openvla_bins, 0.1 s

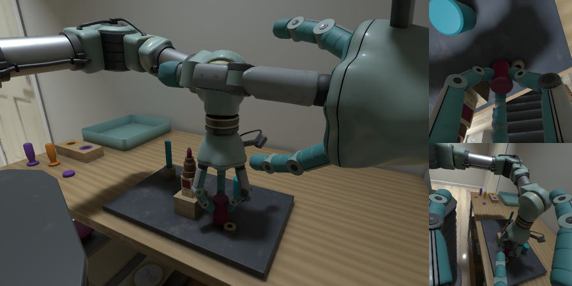R 32 -48 229, -67 -21 72, 73 1 68, 142, tips 0 -82 147, 71 41 147, -71 41 147. L 13 117 484, 0 93 36, 84 20 -50, 25, tips 0 21 146, 16 -9 146, -19 -11 146. Camera 350, 1 -93 -36

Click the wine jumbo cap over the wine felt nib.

128 128 128 128 128 128 255 128 128 128 128 128 128 128 128 128 128 119 125 128 128 128 17 128 128 128 128 128 128 128 128 128
